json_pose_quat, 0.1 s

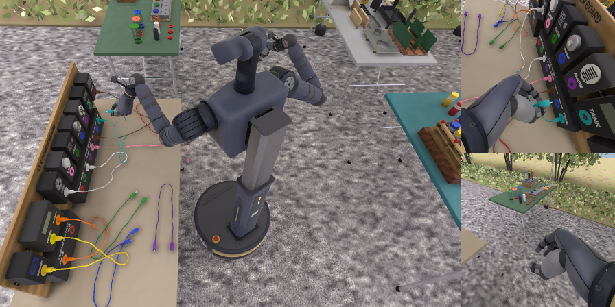R 407 -397 1117, 19 50 -85, 94 -34 0, 13, tips 15 27 124, 16 67 126, 6 43 74, -10 40 66, -22 39 60. L 580 391 994, 60 47 -65, 79 -49 38, 4, tips 15 -33 124, 16 -58 126, 7 -45 63, -10 -43 56, -22 -42 51. Base. Camera -515 529 2057, 43 -37 -82, -59 -80 6
{"right": {"position": [0.407, -0.397, 1.117], "rotation": [0.156, -0.788, -0.551, -0.227], "gripper": 0.013, "thumb": [0.015, 0.027, 0.124], "index": [0.016, 0.067, 0.126], "middle": [0.006, 0.043, 0.074], "ring": [-0.010, 0.040, 0.066], "little": [-0.022, 0.039, 0.060]}, "left": {"position": [0.580, 0.391, 0.994], "rotation": [0.028, -0.754, -0.506, -0.418], "gripper": 0.004, "thumb": [0.015, -0.033, 0.124], "index": [0.016, -0.058, 0.126], "middle": [0.007, -0.045, 0.063], "ring": [-0.010, -0.043, 0.056], "little": [-0.022, -0.042, 0.051]}, "base": [0.000, 0.000, 0.000]}

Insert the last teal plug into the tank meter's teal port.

{"right": {"index": [0.016, 0.067, 0.125], "little": [-0.021, 0.039, 0.060]}, "left": {"position": [0.628, 0.399, 0.993], "rotation": [0.039, -0.734, -0.533, -0.419], "gripper": 0.000, "thumb": [0.016, -0.046, 0.120], "index": [0.018, -0.045, 0.120], "ring": [-0.011, -0.042, 0.057], "little": [-0.021, -0.042, 0.051]}}
